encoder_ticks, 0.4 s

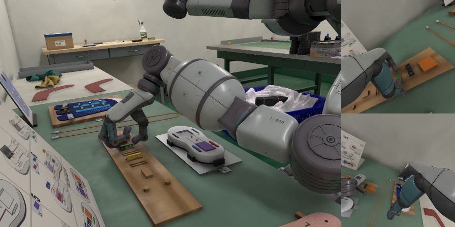R joints 126 48 -56 118 -105 107 -119, 654 -171 439, 0 0 -100, 100 0 0, 119, tips 21 -14 152, 30 130 154, 6 130 155. L joints 80 26 -56 108 20 -98 67, 759 39 18, 1 0 -100, -98 -22 -1, 18, tips 24 -31 133, 26 -84 135, 9 -54 90. Torso joints 377. Camera 795 776 351, -21 -92 -32, -97 24 -7
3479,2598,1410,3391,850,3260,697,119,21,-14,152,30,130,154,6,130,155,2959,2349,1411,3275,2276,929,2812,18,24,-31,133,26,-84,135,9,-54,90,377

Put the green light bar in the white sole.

3479,2598,1410,3392,850,3261,698,119,21,-14,152,30,130,154,6,130,155,2967,2358,1419,3294,2293,932,2788,3,26,-41,130,28,-73,131,9,-54,84,377
